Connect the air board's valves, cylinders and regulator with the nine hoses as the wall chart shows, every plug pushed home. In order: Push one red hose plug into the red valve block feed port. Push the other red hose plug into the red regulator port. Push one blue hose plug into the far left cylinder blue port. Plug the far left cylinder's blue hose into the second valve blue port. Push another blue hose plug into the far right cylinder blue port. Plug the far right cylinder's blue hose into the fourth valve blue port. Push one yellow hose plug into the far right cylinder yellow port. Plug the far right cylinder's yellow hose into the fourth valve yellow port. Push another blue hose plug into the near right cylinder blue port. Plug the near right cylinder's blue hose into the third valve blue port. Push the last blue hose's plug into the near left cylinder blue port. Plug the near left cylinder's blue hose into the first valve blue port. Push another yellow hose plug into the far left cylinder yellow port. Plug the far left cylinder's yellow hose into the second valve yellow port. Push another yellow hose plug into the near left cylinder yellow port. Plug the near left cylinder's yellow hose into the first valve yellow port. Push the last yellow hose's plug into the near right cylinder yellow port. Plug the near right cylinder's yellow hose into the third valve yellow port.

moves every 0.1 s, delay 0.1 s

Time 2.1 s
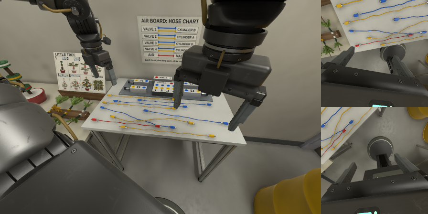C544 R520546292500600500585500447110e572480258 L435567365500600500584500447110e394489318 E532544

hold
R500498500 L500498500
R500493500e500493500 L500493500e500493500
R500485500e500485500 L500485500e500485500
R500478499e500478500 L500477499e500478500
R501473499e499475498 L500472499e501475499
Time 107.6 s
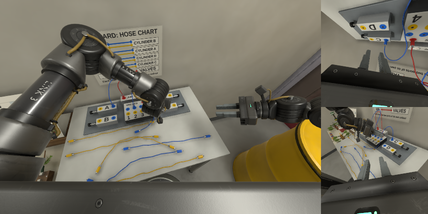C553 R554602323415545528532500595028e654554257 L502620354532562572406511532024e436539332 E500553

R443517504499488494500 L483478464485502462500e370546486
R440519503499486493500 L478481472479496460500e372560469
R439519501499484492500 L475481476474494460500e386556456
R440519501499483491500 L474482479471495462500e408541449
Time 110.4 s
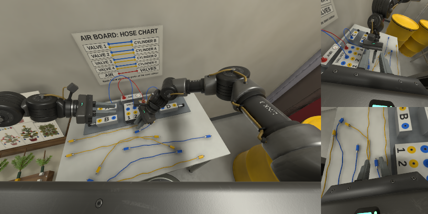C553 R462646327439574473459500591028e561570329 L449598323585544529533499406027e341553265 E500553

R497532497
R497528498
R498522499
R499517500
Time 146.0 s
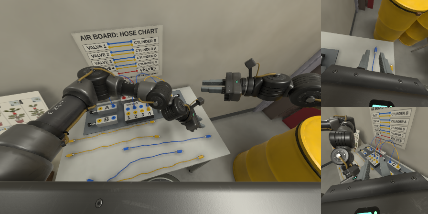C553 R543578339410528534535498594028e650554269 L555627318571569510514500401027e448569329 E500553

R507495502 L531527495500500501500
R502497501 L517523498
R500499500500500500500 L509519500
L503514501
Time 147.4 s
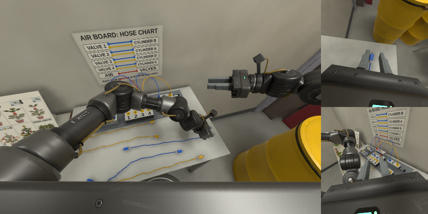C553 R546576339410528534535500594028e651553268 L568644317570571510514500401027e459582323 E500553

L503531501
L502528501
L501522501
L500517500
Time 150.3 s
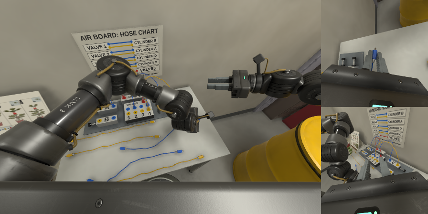C553 R546576339410528534535501594028e651554268 L544628330550571551491562422013e461552328 E500553

L456490509526524535500e516458492
L456490509524524537500e518460490
L456490510521525538500e517463489
L456491511519525540500
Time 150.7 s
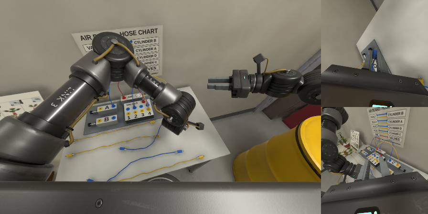C553 R546576339410528534535500594028e651554268 L528624334536571561441568457013e467537325 E500553

L456492513517524541500
L456494516514524542500
L455498525511521541500
L456504535507516537500
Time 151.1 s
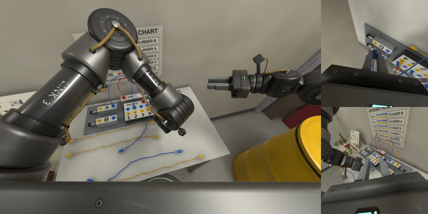C553 R546576339410528534535501594028e651554268 L511621339519571568405531494013e468528322 E500553

L468518546504507526500
L483530551501499514500
L495537542e486539512
L499536530500498501500e486542511
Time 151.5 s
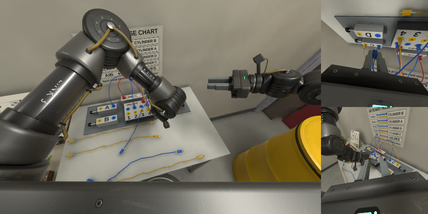C553 R546576339410528534535500594028e651554268 L501629357502571570400500503013e462536326 E500553

L500530516e486537508
L500523508e489532507
L500514503e492521504
Re500498501 L500509502
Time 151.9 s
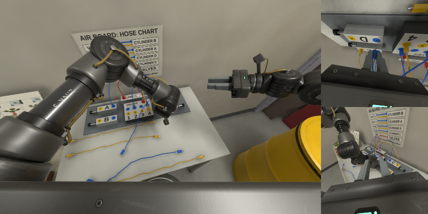C553 R546576339410528534535500594028e651554268 L501639363501571570400500502013e458548329 E500553

hold
hold
hold
L500500499
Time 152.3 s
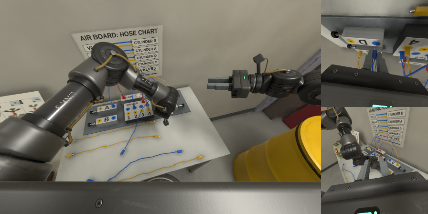C553 R546576339410528534535501594028e651553268 L501641364501571570400500502013e457549329 E500553

hold
L500501500
L500503500
L500505499
L500506499
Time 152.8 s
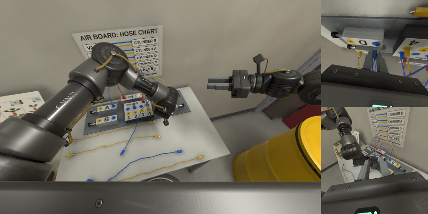C553 R546576339410528534535501594028e651553268 L501642363501571570400500502013e457550329 E500553

L500506499
L500506500e496510501
L500506500e495512500
L499506500e494513500
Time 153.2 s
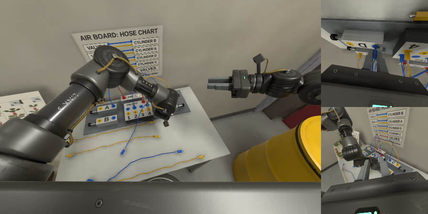C553 R546576339410528534535500594028e651553268 L501644363501571570400500502013e456553329 E500553

L500506500e496512499
L500507500
L500508500
L500509500
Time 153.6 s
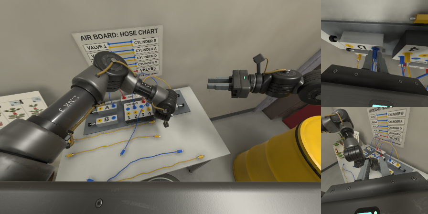C553 R546576339410528534535500594028e651553268 L501646364501570571400500502013e456556330 E500553

L500511500
L500511500
L500501501500500500500
L500501500499500500500
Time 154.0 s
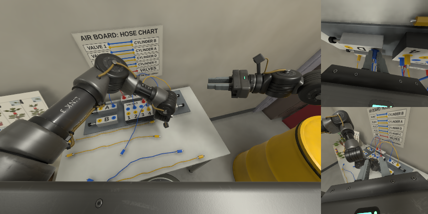C553 R546576339410528534535500594028e651553269 L501647364501570572400500502013e456558330 E500553

hold
hold
hold
hold
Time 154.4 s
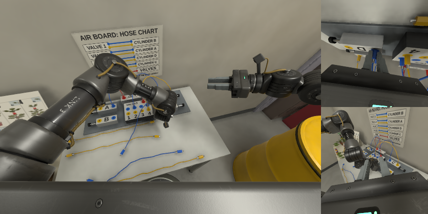C553 R546576339410528534535500594028e651553268 L501647364501570571400500502013e456557329 E500553

L500499500499500500500
L500498500
hold
hold
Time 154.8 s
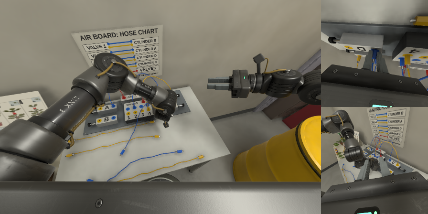C553 R546576339410528534535501594028e651553268 L501647363501571570400500502013e455557329 E500553

hold
L500499499500500500500
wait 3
L500499499500500500515
L500499499500500500511
hold
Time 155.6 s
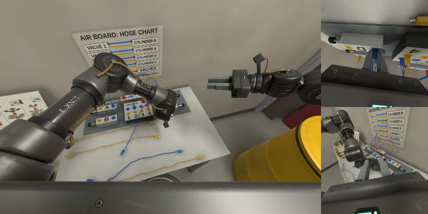C553 R546576339410528534535501594028e651553268 L501646363501571570400500502020e455557329 E500553

hold
L499497497
L499488491
L500476482501501500500e509480499
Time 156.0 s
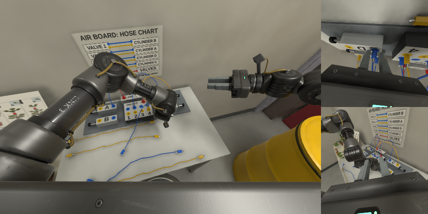C553 R546576339410528534535501594028e651553268 L501645362501571570400500502024e455556329 E500553

L501463472502502500500e523460494
L502453463503507499500e533439487
L501446456506514498500e535430480
L497445457508517492500e529431476
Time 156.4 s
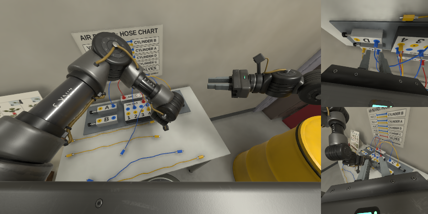C553 R546576339410528534535501594028e651553268 L501628349509568573401502511024e465536325 E500553

L486448466506510479500e509443483
L476455479500500467503e490455491
L472464489492491459500e463471504
R497501501 L475474495488488459500e433487516
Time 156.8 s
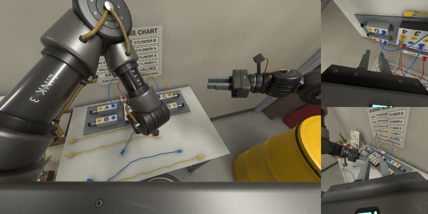C553 R546576339410528534535500594028e651553268 L494610339536557573409537516027e463517321 E500553

R493503499 L482483498487489467500
R489505497500499500500 L487488498489492475500
R486505496 L488489499490494479500
R484506494500498499500 L487489499491495479500
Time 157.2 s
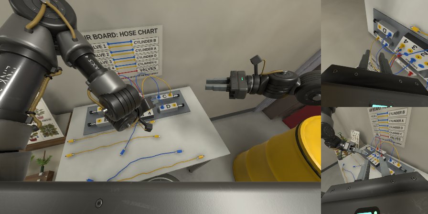C553 R543577338410528533535500594028e650554270 L489605338548553570428570496027e422529330 E500553

R479509491499496498500 L484488500489494477500
R471513489499493497500 L482487500487494476500
R466516487499490497500 L482485500485494474500
R456522482499482494500 L480482500481494470500
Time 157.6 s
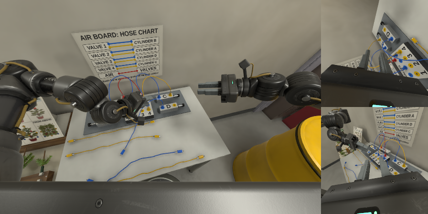C553 R533582335408531525527501596028e647556278 L483600339558549565454586477027e382563317 E500553

R445527476499472490500e460500563 L477480501476493465500
R435532471500465487500e444494576 L474479501471493463500
R433533470501463486500 L472479502468494463500
R435534471503462486500 L472479501466496465500
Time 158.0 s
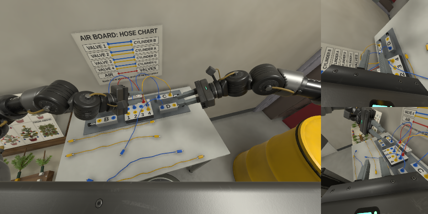C553 R509593325412545487485500599028e628555304 L473593339572541555497582442027e359570296 E500553

R438532471505462486500 L473479501464496466500
R439533472507463487500 L474479500462496469500
R439532473508463488500e388480544 L472480501460497472500
R439531475508466490500e386480530 L469479501463497476500
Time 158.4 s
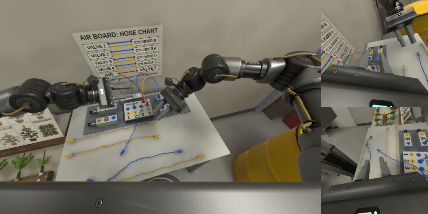C553 R485606314437561452439499579028e590550327 L463585339585533541527538412027e349566281 E500553

R443529477508470491500 L467479502467498480500
R451525481507479494500 L471481501477499487500
R462519485505487497500 L479485501487500493500
R474513490503494499500 L488490501495500498500
